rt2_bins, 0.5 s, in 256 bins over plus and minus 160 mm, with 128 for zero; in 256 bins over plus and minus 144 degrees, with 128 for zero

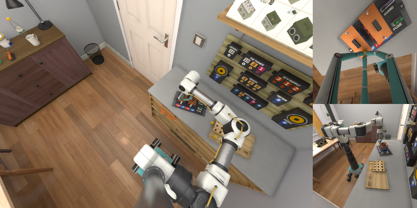R 544 153 108, 0 0 -100, -78 -63 0, 9, tips 0 -11 199, 9 5 200, -10 5 200. Base. Camera 51 35 1044, 31 26 -92, 63 -77 0

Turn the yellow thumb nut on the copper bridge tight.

0 128 128 122 128 128 118 243 128 128 128 128 128 128 128 128 128 128 128 128
